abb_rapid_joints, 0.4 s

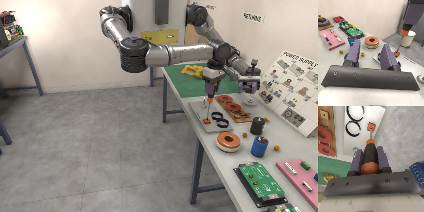R joints 80 5 -89 92 -99 90 69, 454 91 1039, -2 0 -100, 32 -95 -1, 29. L joints -2 48 -12 110 -49 30 -97, 476 271 1016, 61 -79 -1, -78 -60 -21, 46. Torso joints 502. Base. Camera 1089 -418 1429, -79 32 -52, 38 93 0
T_ROB_R: MoveAbsJ [80.0,4.6,-89.1,91.9,-99.0,90.2,68.7], vmax, fine, tool0;
T_ROB_R: g_MoveTo 29.1;
T_ROB_L: MoveAbsJ [-2.4,48.2,-11.6,109.5,-48.7,30.4,-96.6], vmax, fine, tool0;
T_ROB_L: g_MoveTo 46.3;
Set_torso [502.3];
Set_base [0.0,0.0,0.0];

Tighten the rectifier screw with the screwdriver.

T_ROB_R: MoveAbsJ [76.6,4.8,-85.6,92.6,-102.8,93.0,124.3], vmax, fine, tool0;
T_ROB_R: g_MoveTo 0.4;
Set_base [-0.1,0.0,0.0];
